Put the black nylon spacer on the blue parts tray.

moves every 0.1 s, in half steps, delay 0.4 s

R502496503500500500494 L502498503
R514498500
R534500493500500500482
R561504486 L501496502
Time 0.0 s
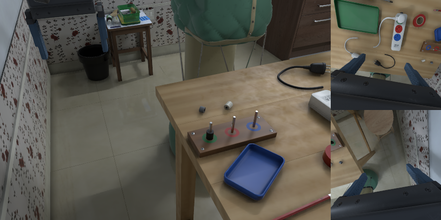C537 R453560384500600500403500477110e392500495 L615548401500600500403500477110e717513473

R586508479500500500487
R602512475
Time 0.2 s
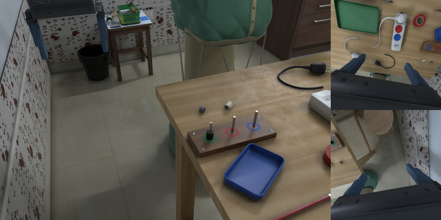C537 R453560384500600500403500477104e392500495 L615548401500600500403500477110e717513473

R608516473498500501487 L502498503
R610518472
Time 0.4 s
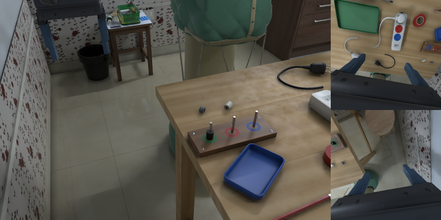C537 R457561382500600500403500477092e394498493 L615548401500600500403500477110e718513473

R610522472499500498487
R607526474
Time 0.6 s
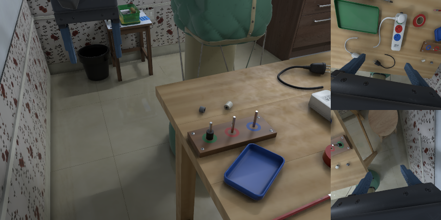C537 R467562380500600501403500477079e398492488 L615548401500600500403500477110e717513473

R605530473499500498487
R605534473
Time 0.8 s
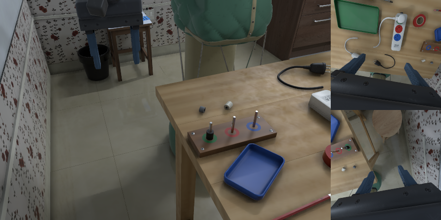C537 R478564377499600500403499477066e405486482 L615548401500600500403500477110e717513473

R604538474
R596546477e578506419
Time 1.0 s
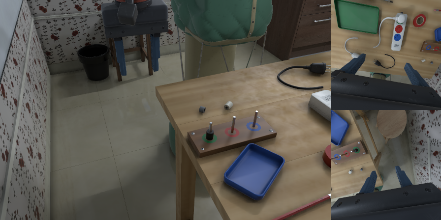C537 R489567374499600501403499477053e413482474 L615548401500600500403500477110e717513473

R587554478e558534418
R565556484e540544428
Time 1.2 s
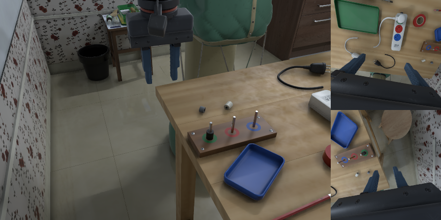C537 R500571371499600501403499477040e421479467 L615548401500600500403500477110e717513473

R538550491
R518534497
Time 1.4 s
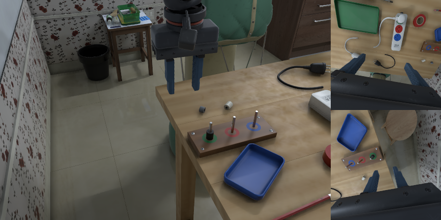C537 R510575368499600501403499477040e429477459 L615548401500600500403500477110e717513473

R508516501
R502504503 L502496503
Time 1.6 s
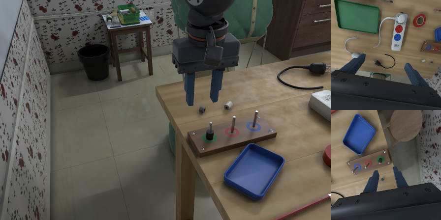C537 R519582366499600501403499477040e435479452 L615548401500600500403500477110e717513473

hold
hold
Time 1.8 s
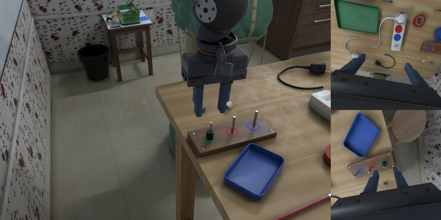C537 R522587365499600501403500477040e437482448 L615548401500600500403500477110e717512472

R501496502
hold
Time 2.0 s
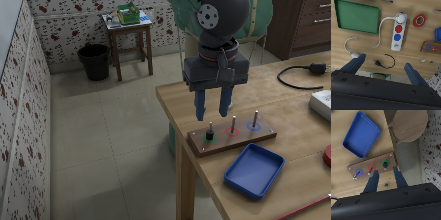C537 R522588365500600500403500477040e438482446 L615548401500600500403500477110e717512473

L502498503
hold
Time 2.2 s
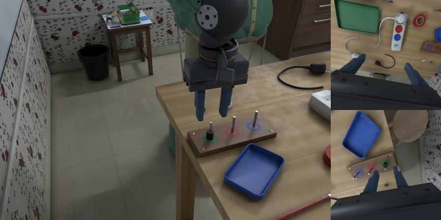C537 R522589365500600500403500477040e438483446 L615547401500600500403500477110e717512473

R501494504
R502492506
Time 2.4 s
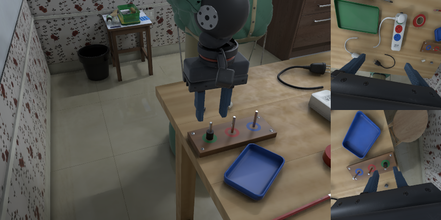C537 R522589365500600500403500477040e438483446 L615548401500600500403500477110e717512473

hold
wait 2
R503514500
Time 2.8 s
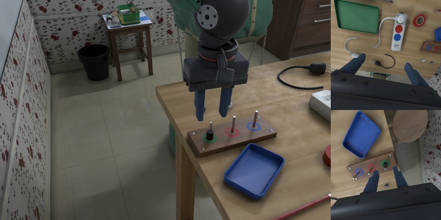C537 R522588365500600500403500477040e438482446 L615548401500600500403500477110e717512473

R504532499
R503548498
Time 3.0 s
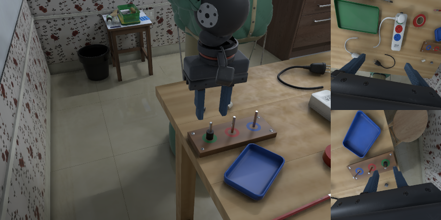C537 R522588365500600500403500477040e438482447 L615548401500600500403500477110e717512473

R502550499
R501544502
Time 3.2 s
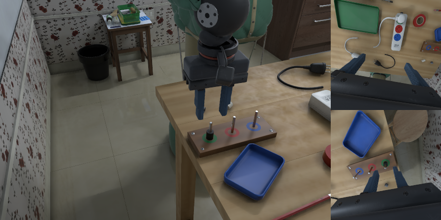C537 R522588365500600500403500477040e438482447 L615548401500600500403500477110e717512473

R501536504
R501518504 L501496504
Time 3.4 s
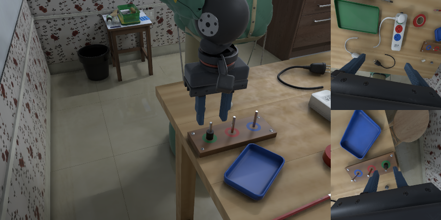C537 R523593365500600500403500477040e439483445 L615548401500600500403500477110e717512473

hold
R501496502
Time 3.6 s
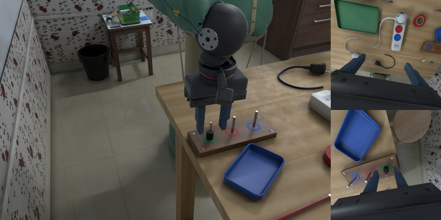C537 R523599364500600500403500477040e440485443 L615548401500600500403500477110e717512473

R501496502499500498460
hold
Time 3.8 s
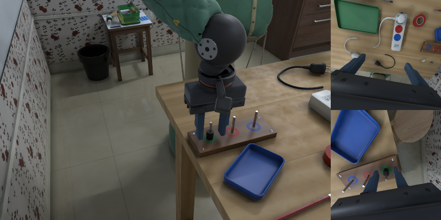C537 R523602365500600500403500477040e440487442 L615548401500600500403500477110e717512473

hold
hold
hold
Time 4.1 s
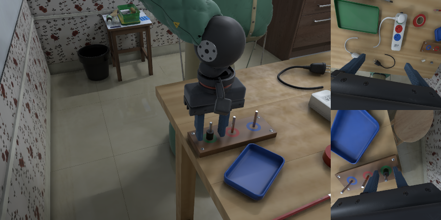C537 R523602365500600500403500477040e440487442 L615548401500600500403500477110e717512473

hold
R501482502
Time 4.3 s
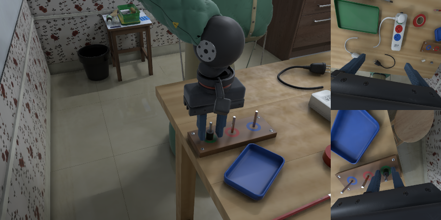C537 R523602365501600500403501477019e440487442 L615548401500600500403500477110e717512473

R501468502
R501456502
R501450502
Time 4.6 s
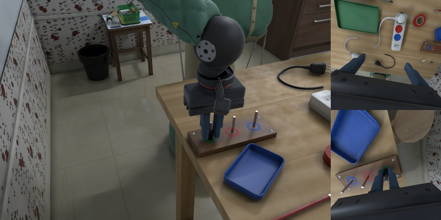C537 R523602365501600500403501477015e440487442 L615548401500600500403500477110e717512473

R501444502
R504440499
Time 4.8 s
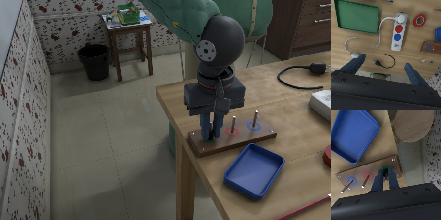C537 R523602365501600500403501477015e440487442 L615548401500600500403500477110e717512473

R522444480
R544454455e548512457
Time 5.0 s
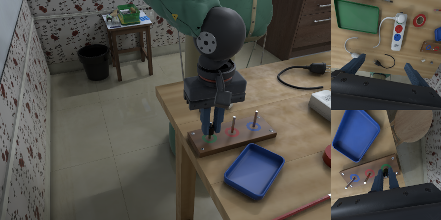C537 R523598365501600500403501477015e439486443 L615548401500600500403500477110e717512473

R562480435e562538432
R569506427e575542426
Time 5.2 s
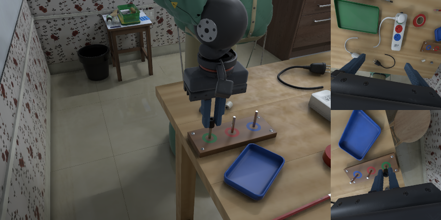C537 R523592365501600500403501477015e438484445 L615548401500600500403500477110e717512473

R566534430e585540426
R556552441e582542433
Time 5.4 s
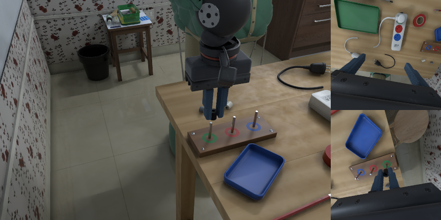C537 R524586363501600500403501477015e440482446 L615548401500600500403500477110e717512473

R536556465e558544447
R517548486
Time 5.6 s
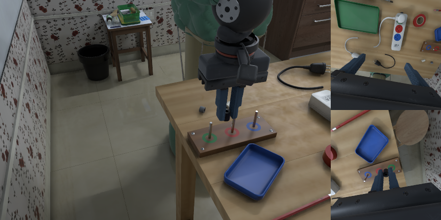C537 R530584356500600500403500477015e445485440 L615548401500600500403500477110e717512473

R505528497
L500496503
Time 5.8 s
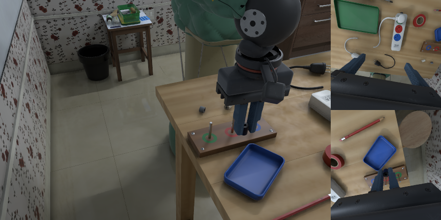C537 R537587348500600501403500477015e453488434 L615548400500600500403500477110e717512472

hold
L501498502
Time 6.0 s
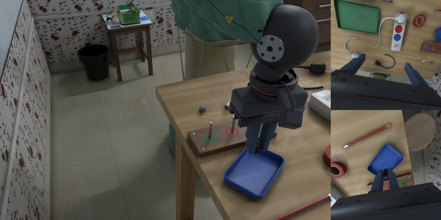C537 R542594344500600501403500477015e458491429 L615548401500600500403500477110e717513472

hold
hold
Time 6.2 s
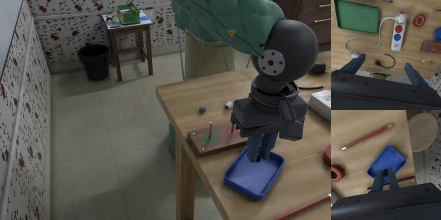C537 R542597343500600500403500477015e459493428 L615548401500600500403500477110e717512473

hold
hold
hold
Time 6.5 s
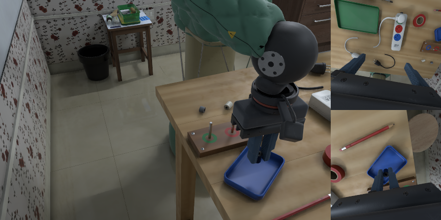C537 R542598343501600500403501477015e459493428 L615548401500600500403500477110e717512473

R501508502
R501520502
R500528503500500503500
R500526503
R501520502
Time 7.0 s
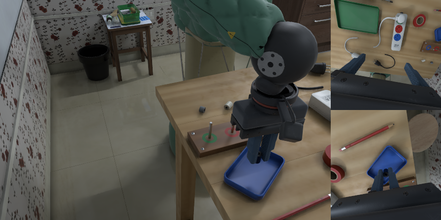C537 R542598343501600500403501477015e459493428 L615548401500600500403500477110e717512473

R502514503
R502506503
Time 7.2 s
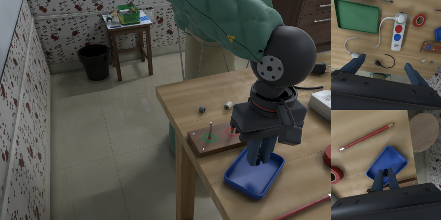C537 R542600343501600500403501477015e460494427 L615548401500600500403500477110e717512472

hold
R501500502
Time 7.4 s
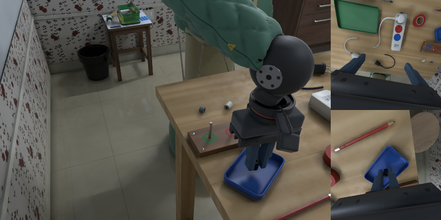C537 R542603343499600500403499477015e460495426 L615548401500600500403500477110e717512472

hold
R501500502500502500515
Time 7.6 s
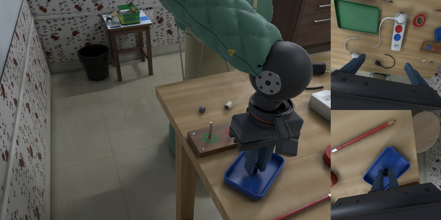C537 R542605343499600500403499477015e461496426 L615548401500600500403500477110e717512472

hold
R500500503500500500500
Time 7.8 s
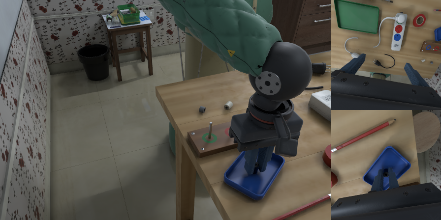C537 R542605343500600500403499477015e461496426 L615548401500600500403500477110e717512472

hold
R501492504
R502476503
